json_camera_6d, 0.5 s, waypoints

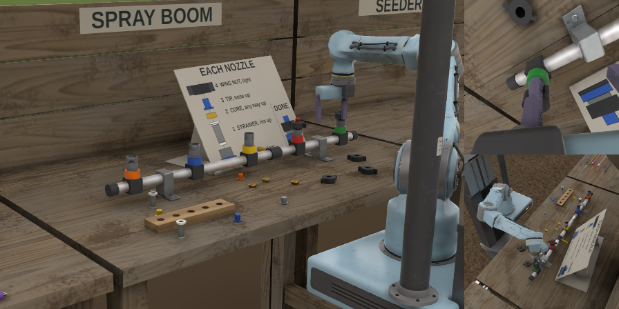R 316 -114 2039, 0 96 27, -94 10 -34, 70. Base. Camera 1375, 1 -96 -27
{"arm": {"position": [0.316, -0.114, 2.039], "rotation": [0.350, 0.249, -0.903, -0.937, 0.098, -0.336], "gripper": 0.070}, "base": [0.000, 0.000, 0.000]}

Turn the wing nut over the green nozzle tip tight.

{"arm": {"position": [0.286, -0.122, 2.069], "rotation": [0.351, 0.248, -0.903, -0.936, 0.097, -0.338], "gripper": 0.070}, "base": [0.000, 0.000, 0.000]}
